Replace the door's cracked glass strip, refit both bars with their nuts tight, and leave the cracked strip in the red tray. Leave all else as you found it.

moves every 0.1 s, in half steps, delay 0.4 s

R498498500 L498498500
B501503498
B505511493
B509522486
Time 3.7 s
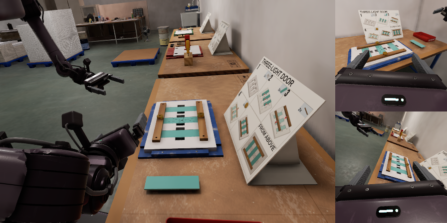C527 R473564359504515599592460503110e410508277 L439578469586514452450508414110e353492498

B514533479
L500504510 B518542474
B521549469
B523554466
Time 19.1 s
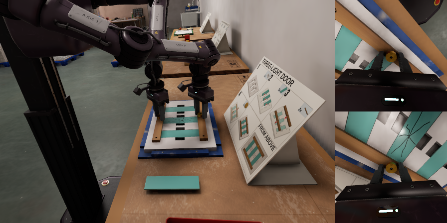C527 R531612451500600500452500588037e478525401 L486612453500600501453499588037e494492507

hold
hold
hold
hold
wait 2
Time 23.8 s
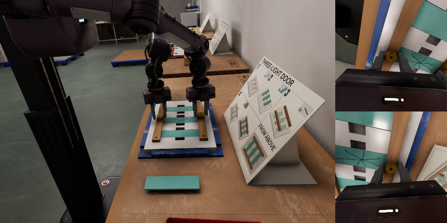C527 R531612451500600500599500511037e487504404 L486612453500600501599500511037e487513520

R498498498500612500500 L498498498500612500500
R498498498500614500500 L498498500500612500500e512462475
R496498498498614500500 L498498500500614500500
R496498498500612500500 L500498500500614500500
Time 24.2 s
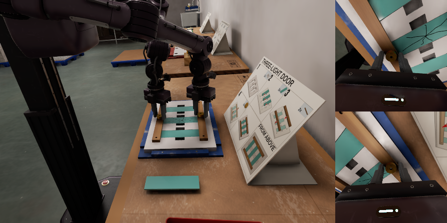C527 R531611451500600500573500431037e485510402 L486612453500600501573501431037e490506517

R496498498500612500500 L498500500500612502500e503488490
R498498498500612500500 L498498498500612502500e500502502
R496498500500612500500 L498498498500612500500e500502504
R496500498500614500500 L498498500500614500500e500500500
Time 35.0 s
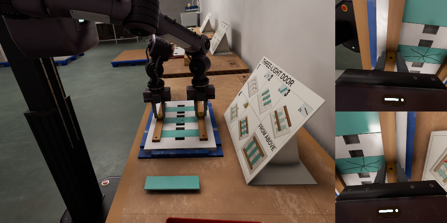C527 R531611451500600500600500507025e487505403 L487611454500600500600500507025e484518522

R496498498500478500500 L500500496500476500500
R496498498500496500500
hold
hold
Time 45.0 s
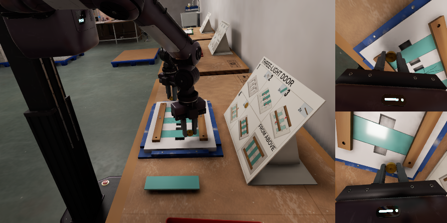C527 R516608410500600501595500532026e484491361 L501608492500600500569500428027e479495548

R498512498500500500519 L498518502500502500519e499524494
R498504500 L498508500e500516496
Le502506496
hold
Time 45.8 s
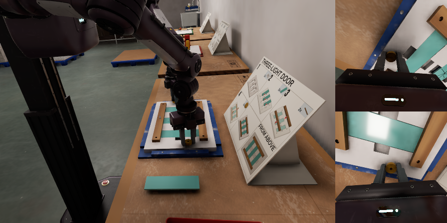C527 R514615407500600500596500528026e483497359 L504615497500600500543500410027e477498548

hold
hold
hold
hold
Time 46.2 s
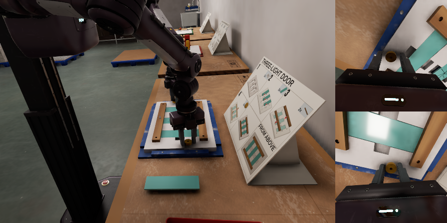C527 R514615407500600500596500528039e483497359 L504615497500600500543500410046e477498548

R498492498 L498486500
R498484498 L498470498500504500500
R498470500 L493454487498520500500
R500460504502502498500 L486450475494540501500
R508460521508508499500 L481466466492560499500
R518466543514512501500 L476486458490574497500
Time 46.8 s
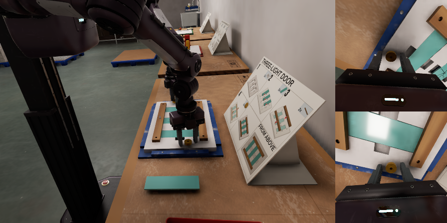C527 R514614407500600500596500528045e483497359 L504614497500600500543500410046e477498549

R527480556518516500500 L476496454488580495500
R530492564520518500500 L478498454487580493500
R530496568522518502500 L476498454487580491500e505504493
R530496570522520502500 L474498454487580489500e504506496
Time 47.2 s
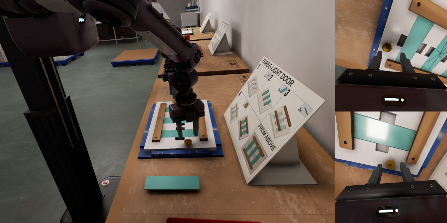C527 R515607409500600503597499526045e482493357 L501605492500600496516496401046e477493550

R528494568522520502500 L474498454487580487500e509498489
R526496566522518502500 L476496454487580485500e507504489
R524500562518514502500 L476496454488580483500e503514494
R520502560514510503500 L476498452486578483500
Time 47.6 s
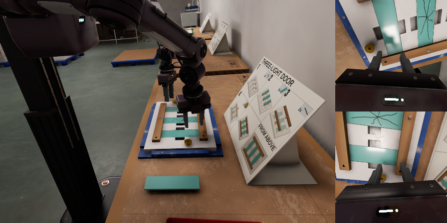C527 R522605423501598518599497513045e483496360 L496605482499599487455488411046e478492549

R513506553510508501500 L477502446486574481500
R506508544 L478506440488566481500
R501508532502502500500 L482510439493544487500
R500506524 L491512445497520494500
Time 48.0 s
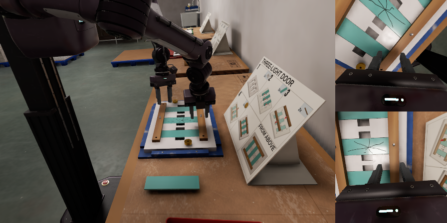C527 R528604438502594533600498499045e484501365 L491604472499597478411489455046e479493547

R499504516 L494508460498508498500
R499502508 L496504476
R496500504 L497502490
hold
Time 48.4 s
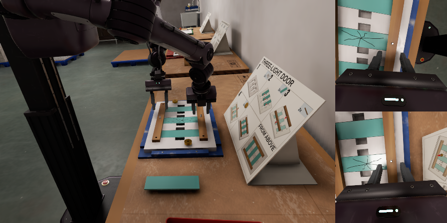C527 R531606448502593537600500495045e486505372 L487606459499595470400499502046e483495540

hold
hold
R500508498 L500508500
R500518498 L500518500
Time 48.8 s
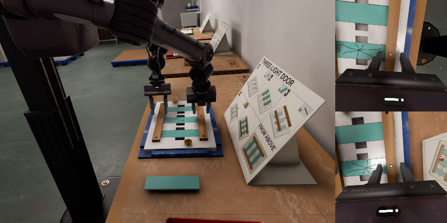C527 R531607451503593537600499494045e486506375 L486608453498595469400500505046e486498536

R498526498 L500524500
R498528498 L498526500
R498522500 L498522500
R498514500 L498514500502500498500
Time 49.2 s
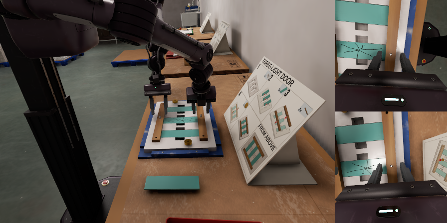C527 R531608451503593537600499494045e486506375 L487608453498595469400500505046e486498535

R498506500500500500500
hold
hold
R496498498500500500470 L500498500500500500470
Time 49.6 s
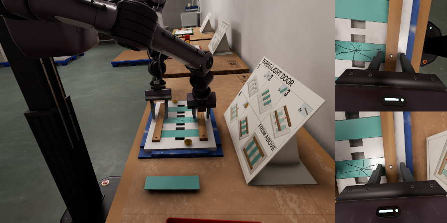C527 R531614451502593537600500495045e485509377 L487614453498595469400500505046e486501534

hold
hold
hold
hold
hold
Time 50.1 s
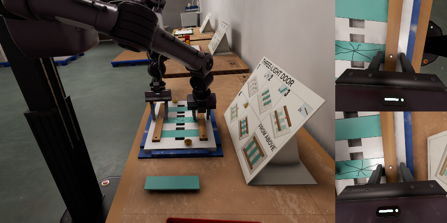C527 R531615451502593537600500495045e485510378 L487615453499595470400500505046e486502533

hold
hold
R498492500 L498488498
R498486500 L498476500
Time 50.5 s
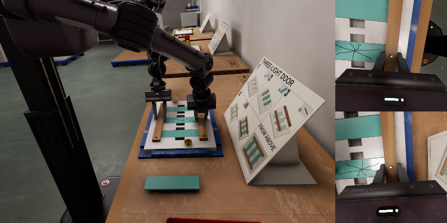C527 R531615451502593537600500495029e485510378 L487615453499595470400500505030e486502534

R498478498 L498464500
R498474498 L498460500
R498472498 L497462510
R498472498 L496468526500498500500
R502472496 L497482555500496500500
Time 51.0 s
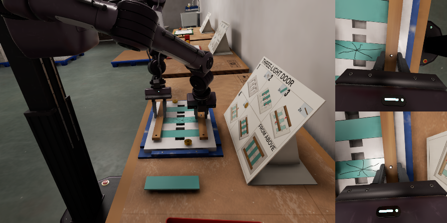C527 R531613451502593537600500495029e485509377 L487611454499595470400500505030e486500534

R505476493 L497494581500496500500e452494573
R515486485 L497498595500494500500e435500584
R522492476 L495500599500494500500e425504581
R522500474 L497500599500494500500e422498573
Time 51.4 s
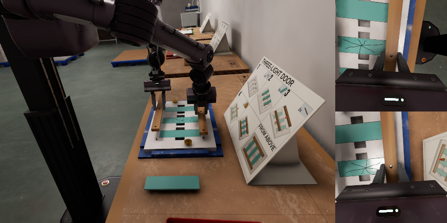C527 R531607450502593537600500495029e486506375 L487604458499595470400500504030e484495539

R518506476 L497500597500494502500e420496566
R509514485 L497500599500494500500e417500554
R501520492 L497500599500494500500e424492543
R498524498 L497500595500494500500
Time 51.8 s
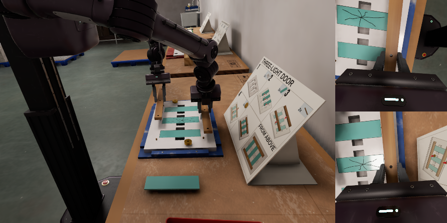C527 R535605447502593537600500495029e486504374 L486604479500595470400500500030e470494557

R498524498 L498498589502496500500
R498522496 L497498573502496500500
R500518496 L497498555500496500500
R498514498 L497500536
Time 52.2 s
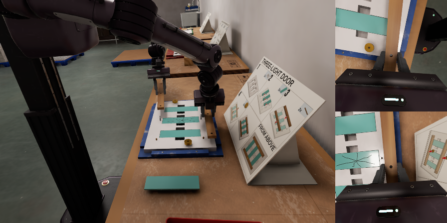C527 R538609444502593537600500495029e486505375 L486604501501595469400500495030e451493570

R498508498500500500516 L500498522502498500500
R498502498 L499498508
hold
hold
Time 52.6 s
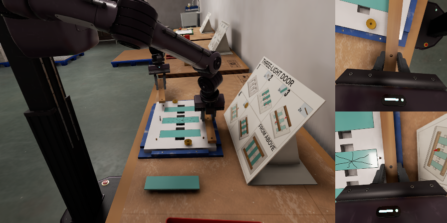C527 R538614444502593537600500495029e486508377 L486604517502595469400500492030e439491575

hold
hold
hold
hold
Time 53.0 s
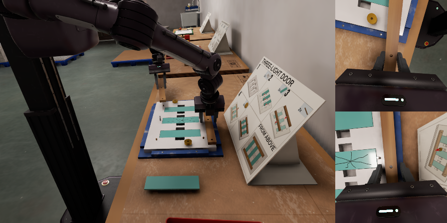C527 R538615444502593537600500495045e485509378 L486604519502595470400500492030e438491575

R498484498
R496466498500502500513
R486448501496516502500
R474442502492532505500
R463460507491554507500
R451488511489574507500
R445502513488582505500
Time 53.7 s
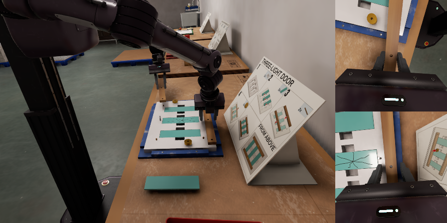C527 R538611444502593537600500494045e486507376 L486604519502595470400500492030e438491575

R447502513492582503500
R447502515496582500500
R445502513496582496500
R447504511499580492500
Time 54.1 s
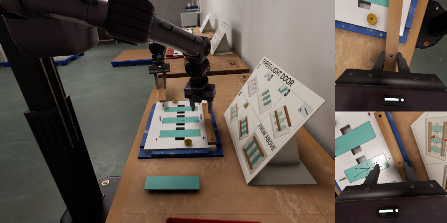C527 R530603446511595528589502455058e485506370 L486604518502595470400500492030e438491575

R451506511501576490500
R459516508503564492500
R468526507503548492500
R482528502501526494500
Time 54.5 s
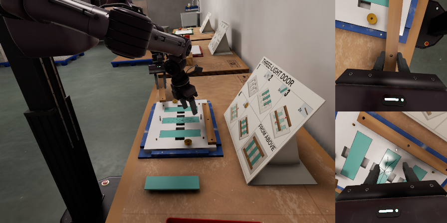C527 R518604449524596512546499411058e483513372 L486604519502595470400500492030e438491575

R492520501500510498500
R498510498
hold
hold
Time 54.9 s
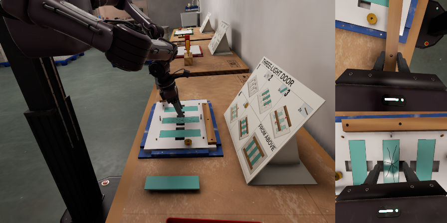C527 R510607452534594500499500400058e480522379 L486604519502595470400500492030e438491575

hold
R498506498
R498514498
R498520498502500498500
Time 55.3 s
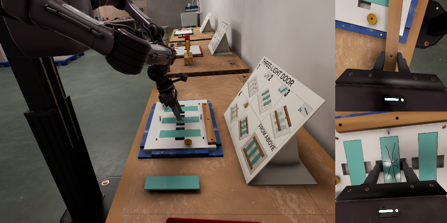C527 R509611452534594498495500400058e479524381 L486604519502595470400500492030e438491575

R498524498
R498520496
R498510498
R498504498
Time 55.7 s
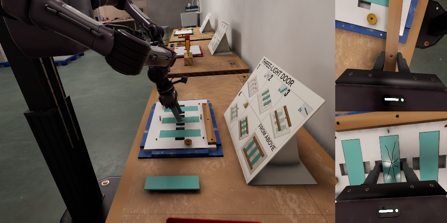C527 R509613452535594498495500400058e479524381 L486604519502595470400500492030e438491575

hold
hold
R498498498500500500481
hold
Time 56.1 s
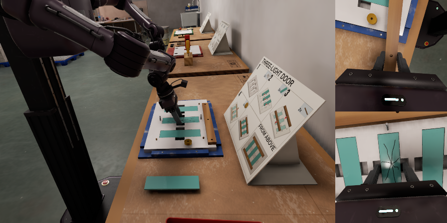C527 R509617452535594499495500400058e478526381 L486604519502595470400500492030e438491575

hold
hold
hold
hold
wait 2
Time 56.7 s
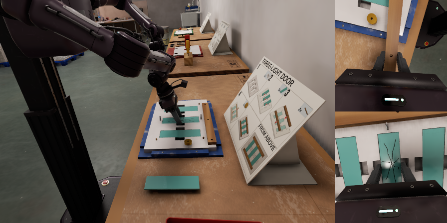C527 R509617452535594498495500400049e478526381 L486604519502595470400500492030e438491575

R498484498
R500468498
R500450496
R499440488
R502454458
R505474427
R509488405e491472419
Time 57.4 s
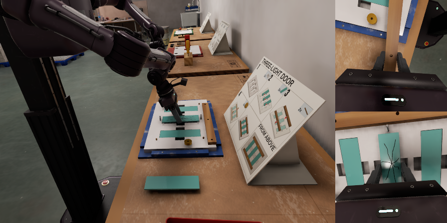C527 R509614452535594499495500400049e479525380 L486604519502595470400500492030e438491575

R510494395500502500500
R510496393
R508498391
R508498393
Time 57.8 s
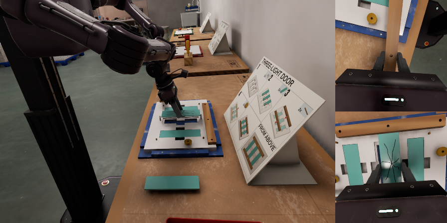C527 R510604443535594498495500400049e479521371 L486604519502595470400500492030e438491575

R508498393
R510498393498502500500
R510498391
R510498393
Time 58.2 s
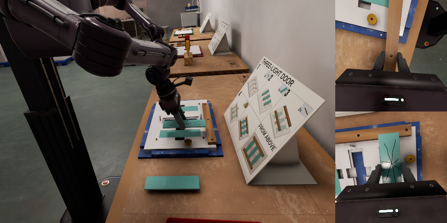C527 R512603420535594498494500400049e472514350 L486604518502595470400500492030e438491575

R510498393
R510498391
R510498391500502498500e451470464
R510498393
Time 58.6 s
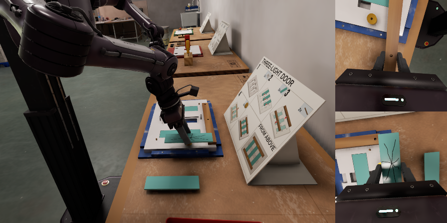C527 R514603396535594497493499400049e460508334 L486604519502595470400500492030e438491575

R508498393
R508498393
R510498395
R510496393500502500500
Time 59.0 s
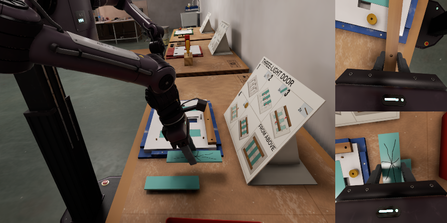C527 R517603372535594497493499400049e447502324 L486604518502595470400500492030e438491575

R508496393
R509498397
R507498403
R506498417498502498500
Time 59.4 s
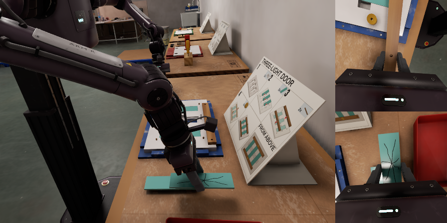C527 R519603348535594497492500400049e438498320 L486604518502595470400500492030e438491575

R506496435
R502496458
R500496476
R499498490
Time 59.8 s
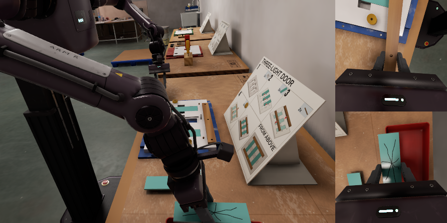C527 R522603325535594497492500400049e435496318 L486604518502595470400500492030e438491575

hold
hold
hold
hold
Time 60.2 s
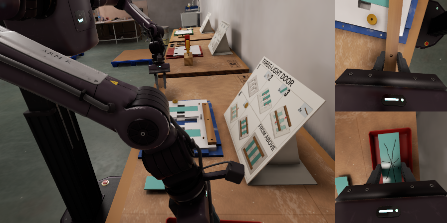C527 R523603314535593496491499400049e435496318 L486604518502595470400500492030e438491575

hold
R498498502
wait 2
R498496502
hold
R498500500
R496512500502500502500
R494526501e517506507
R494538501e521514508
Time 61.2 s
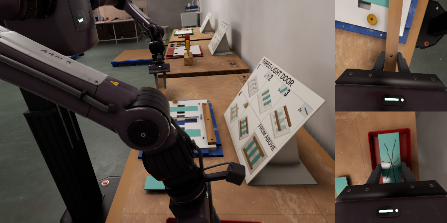C527 R523603314535593496491499400049e435497318 L486604518502595470400500492030e438491575

R496544500e521520510
R494548503e527520514
R496544502e525524514
R496534502
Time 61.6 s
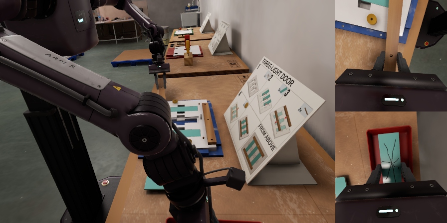C527 R522607314534594497491500400049e437497319 L486604518502595470400500492030e438491575

R496522502500500500512
R498506500
R498500500
R498498500
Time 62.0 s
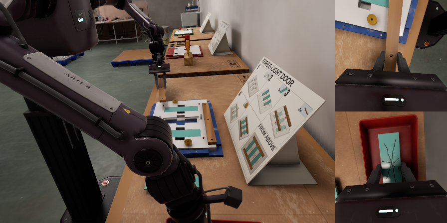C527 R522617314534594497491500400049e441502322 L486604518503595470400500492030e438491575

hold
hold
hold
hold
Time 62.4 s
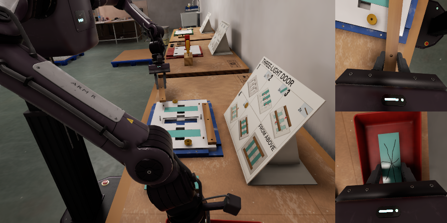C527 R522620314534594497491500400053e442503322 L486604518502595470400500492030e438491575

R498484500
R498466502500500500509
R495440509
R490426521
R474450551500498502500
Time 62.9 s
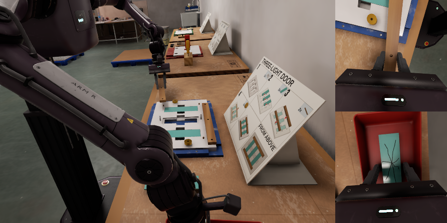C527 R522620314534594497491500400061e442504322 L486604518502595470400500492030e438491575

R461482582
R455498597500498502500
R453504599502496502500
R453504599
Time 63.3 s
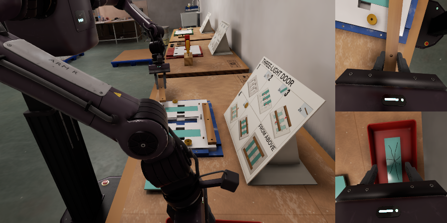C527 R520607318534594497491500400070e436498319 L486604518502595470400500492030e438491575

R455504597500498502500
R456502594500498504500
R458502588
R465504574500498502500e521508506
